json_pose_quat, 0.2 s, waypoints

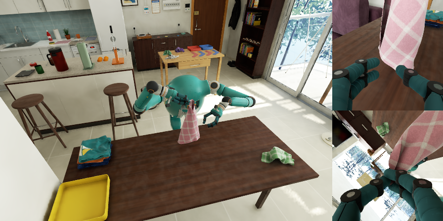R 535 -152 401, 16 87 -47, -64 -28 -72, 0, tips 0 -3 144, 12 2 146, -12 8 146. L 503 9 168, 43 -80 -42, -88 -47 0, 26, tips 0 22 145, 12 -21 147, -12 -21 147. Base. Camera 1374 -432 959, -81 14 -58, 20 98 -5
{"right": {"position": [0.535, -0.152, 0.401], "rotation": [0.501, -0.791, 0.333, 0.112], "gripper": 0.000, "thumb": [0.000, -0.003, 0.144], "index": [0.012, 0.002, 0.146], "middle": [-0.012, 0.008, 0.146]}, "left": {"position": [0.503, 0.009, 0.168], "rotation": [0.277, 0.722, -0.433, 0.464], "gripper": 0.026, "thumb": [0.000, 0.022, 0.145], "index": [0.012, -0.021, 0.147], "middle": [-0.012, -0.021, 0.147]}, "base": [0.000, 0.000, 0.000]}

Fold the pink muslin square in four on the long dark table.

{"right": {"position": [0.535, -0.152, 0.402], "rotation": [0.501, -0.792, 0.329, 0.113], "thumb": [0.000, 0.006, 0.140], "index": [0.012, -0.004, 0.143], "middle": [-0.012, -0.001, 0.143]}, "left": {"rotation": [0.278, 0.721, -0.434, 0.462], "thumb": [0.000, 0.022, 0.146], "index": [0.012, -0.022, 0.146]}, "base": [0.000, 0.001, 0.001]}
